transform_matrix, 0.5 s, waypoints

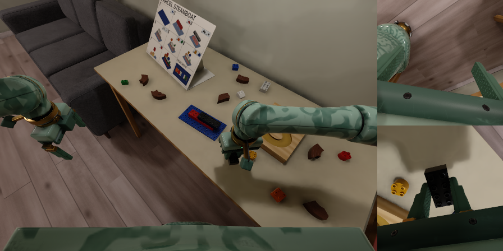R 363 -150 65, 0 0 -100, -13 99 0, 30. L 396 374 112, 1 1 -100, 100 1 1, 110. Base. Head 0 56. Camera 138 0 579, 56 0 -83, 0 -100 0
right matrix: -0.992 -0.129 -0.002 0.363 -0.129 0.992 -0.004 -0.150 0.002 -0.004 -1.000 0.065; gripper: 0.030
left matrix: -0.012 1.000 0.007 0.396 1.000 0.012 0.006 0.374 0.006 0.007 -1.000 0.112; gripper: 0.110
base: 0.000 0.000 0.000
head: -0.001 0.979

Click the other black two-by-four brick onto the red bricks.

right matrix: -0.936 -0.351 -0.009 0.383 -0.351 0.936 -0.006 -0.164 0.010 -0.003 -1.000 0.105; gripper: 0.021
